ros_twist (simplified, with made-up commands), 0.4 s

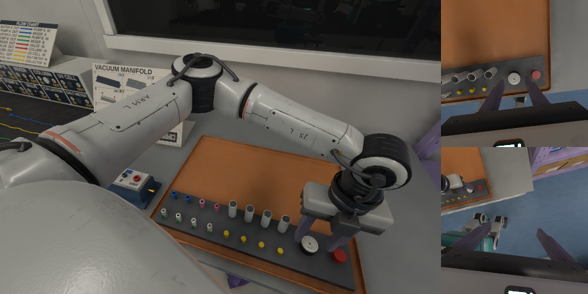R 307 -316 405, 0 0 -100, 0 -100 0, 128. L 408 2 84, -1 0 -100, 38 -93 0, 58. Base. Head 40 42. Camera 134 54 530, 57 48 -67, 64 -77 0

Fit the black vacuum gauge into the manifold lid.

right_twist: {linear: {x: 0.000, y: 0.000, z: 0.000}, angular: {x: 0.00, y: 0.00, z: 0.00}}
right_gripper: {position: 0.128}
left_twist: {linear: {x: 0.000, y: -0.001, z: -0.009}, angular: {x: 0.00, y: 0.00, z: 0.00}}
left_gripper: {position: 0.058}
cmd_vel: {linear: {x: 0.000, y: 0.000}, angular: {z: 0.000}}
head: {pan: 0.00, tilt: 0.00}
